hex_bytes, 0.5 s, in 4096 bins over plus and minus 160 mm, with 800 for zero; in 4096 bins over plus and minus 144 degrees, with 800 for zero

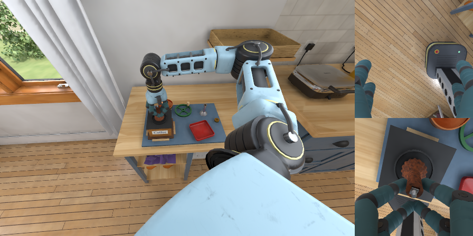R -85 425 396, 0 100 0, 92 0 38, 14, tips 18 -14 131, 19 16 131, -19 5 130, -19 -5 130. L -457 333 -154, 0 100 0, 70 0 72, 112, tips 19 66 131, 19 -66 131, -19 -66 131, -19 66 131. Base. Head -46 50. Camera 1378, 0 76 65, 100 0 0

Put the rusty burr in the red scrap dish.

7F18233A4800800800FF4800800800800800800800800800800800800800800800800800800000800800800800800800800800800800800800800800800800800
